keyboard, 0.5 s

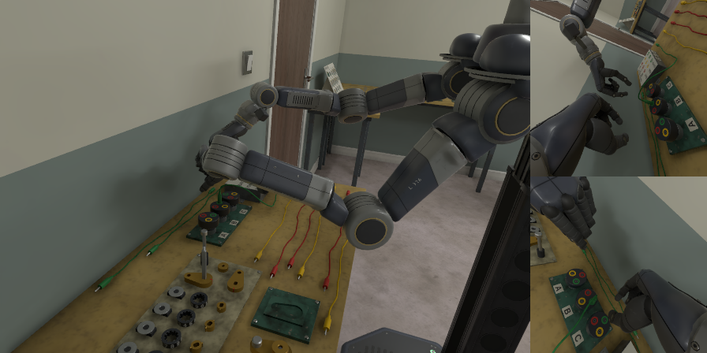R -96 387 920, 2 100 -8, -97 0 -24, 9, tips 15 29 124, 15 64 126, 7 43 74, -10 41 65, -21 39 59. L -123 364 771, -47 80 36, -17 32 -93, 8, tips 15 -30 125, 16 -64 126, 7 -44 74, -10 -40 66, -22 -39 59. Base. Camera 1333, 2 40 91, 100 -6 0

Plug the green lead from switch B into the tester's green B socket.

R> d68 r1 w88 i1 e8 j1 L> d61 r21 w9
